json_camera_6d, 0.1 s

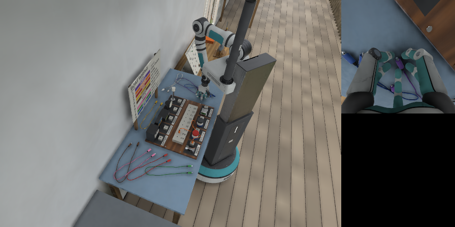R 293 -157 1975, -4 65 76, -83 -44 33, 38, tips 0 -27 147, 26 -9 147, 16 22 146, -16 22 147, -26 -8 147. Base. Camera 2196, 4 -65 -76
{"arm": {"position": [0.293, -0.157, 1.975], "rotation": [-0.552, 0.615, -0.563, -0.833, -0.442, 0.334], "gripper": 0.038, "thumb": [0.000, -0.027, 0.147], "index": [0.026, -0.009, 0.147], "middle": [0.016, 0.022, 0.146], "ring": [-0.016, 0.022, 0.147], "little": [-0.026, -0.008, 0.147]}, "base": [0.000, 0.000, 0.000]}

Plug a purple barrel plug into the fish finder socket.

{"arm": {"position": [0.293, -0.165, 1.966], "rotation": [-0.552, 0.614, -0.563, -0.832, -0.442, 0.334], "gripper": 0.038, "thumb": [0.000, -0.027, 0.147], "index": [0.026, -0.009, 0.147], "middle": [0.016, 0.022, 0.147], "ring": [-0.016, 0.022, 0.146], "little": [-0.025, -0.008, 0.147]}, "base": [0.000, 0.000, 0.000]}
